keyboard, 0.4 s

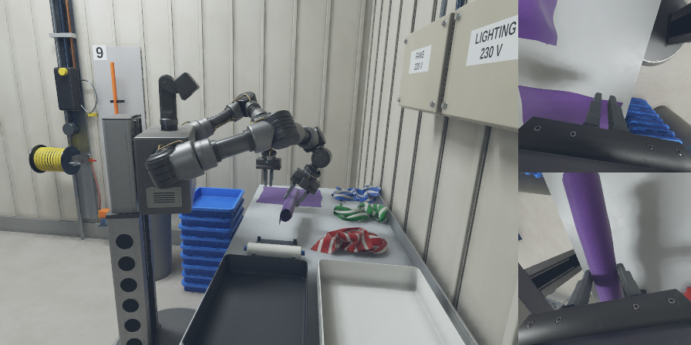R 139 436 1253, -50 86 11, 84 51 -18, 44. L 49 436 1477, 0 100 0, -98 0 21, 13. Base. Camera 558, 0 25 97, 100 -1 0

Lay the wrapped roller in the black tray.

R> x6 B 0 0 -2.9
